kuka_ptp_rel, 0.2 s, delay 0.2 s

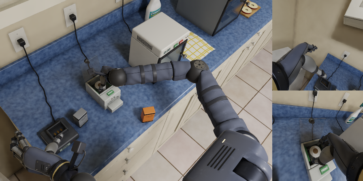R joints 92 31 -96 86 51 -76 111, 688 -150 85, 23 23 -95, 73 -68 1, 38, tips 15 10 124, 15 81 126, 6 45 63, -10 43 56, -22 42 51. L joints 73 58 -42 142 33 -100 123, 507 223 334, 77 -41 -50, -58 -78 -25, 96, tips 15 12 123, 21 -106 124, 4 -106 125, -13 -107 122, -28 -104 102. Torso joints 712. Camera 137 285 1023, 36 -46 -81, -70 -71 9

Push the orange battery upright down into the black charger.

R: PTP_REL {A1 1.84, A2 2.64, A3 -0.28, A4 4.60, A5 0.59, A6 -0.28, A7 -1.57}
R: GRIP(35.8)
R: SET_middle({middle_x 0.0, middle_y 0.4, middle_z 2.4})
R: SET_ring({ring_x 0.1, ring_y 0.1, ring_z 3.1})
R: SET_little({little_x 0.3, little_y 0.3, little_z 3.0})
L: PTP_REL {A1 0.02, A2 -0.08, A3 -0.05, A4 -0.11, A5 -0.05, A6 0.02, A7 -0.05}
